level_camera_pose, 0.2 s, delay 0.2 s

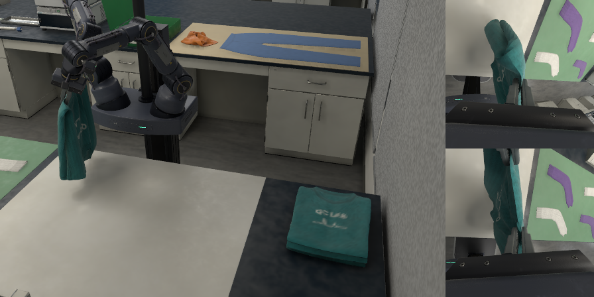R -590 737 1644, -38 90 -21, -92 -39 0, 6. L -587 737 1512, -38 90 21, -92 -39 0, 5. Base. Camera 1128, 0 53 85, 100 0 0
R353684661462590479408461500006 L353684628462590521408461500005 B500500500

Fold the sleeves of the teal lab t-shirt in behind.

R350686662458590485409460514006 L345686629464590527409460514000
